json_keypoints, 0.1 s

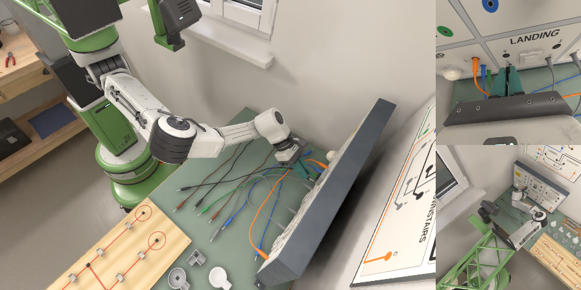R 977 239 1006, 77 -1 -64, -1 -100 0, 10. Base. Camera 994 -226 1691, -39 43 -81, 76 65 -2
{"arm": {"points": [884.8, 239.9, 1083.3, 977.1, 253.8, 1006.4, 976.8, 223.8, 1006.5]}, "base": [0.0, 0.0, 0.000]}

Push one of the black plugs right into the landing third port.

{"arm": {"points": [886.4, 240.4, 1082.9, 978.7, 249.6, 1006.1, 978.6, 229.6, 1006.1]}, "base": [0.2, 0.0, 0.000]}
